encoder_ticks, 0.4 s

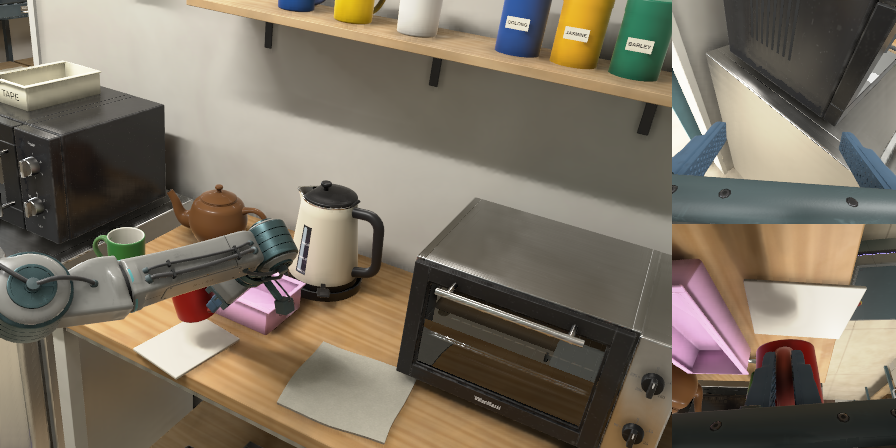R joints 20 52 61 84 -97 -110, 528 -597 969, 12 58 -81, -99 5 -12, 14. L joints 16 48 62 -73 72 -81, 617 545 991, 56 -68 -47, -75 -66 4, 110. Torso joints 880. Camera -280 -1211 1649, 80 39 -45, 48 -87 10
2272,2640,2738,2999,947,797,14,2235,2597,2751,1218,2863,1129,110,880

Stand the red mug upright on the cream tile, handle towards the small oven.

2414,2559,2428,2911,827,630,0,2234,2598,2751,1220,2863,1128,110,880
